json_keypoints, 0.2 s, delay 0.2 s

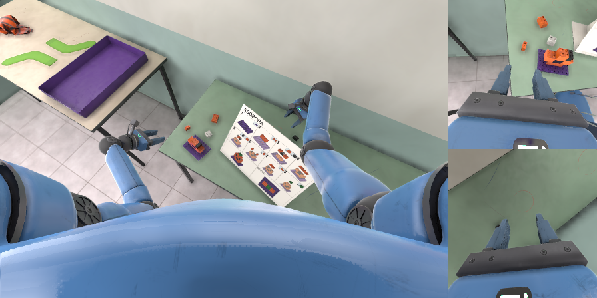R 606 -341 110, 1 23 -97, 89 45 12, 55. L 507 321 120, 55 -52 -65, -69 -72 0, 46. Base. Camera 91 0 891, 41 0 -91, 0 -100 0
{"right": {"points": [604.9, -368.4, 226.9, 572.8, -357.6, 105.7, 639.7, -323.9, 114.5]}, "left": {"points": [440.9, 384.0, 198.4, 483.7, 297.3, 120.1, 529.5, 345.3, 120.0]}, "base": [0.0, 0.0, 0.000]}

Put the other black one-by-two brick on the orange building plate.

{"right": {"points": [577.6, -407.9, 179.6, 538.3, -416.8, 60.4, 597.5, -370.1, 61.3]}, "left": {"points": [440.7, 384.1, 198.5, 483.6, 297.4, 120.2, 529.3, 345.3, 120.1]}}
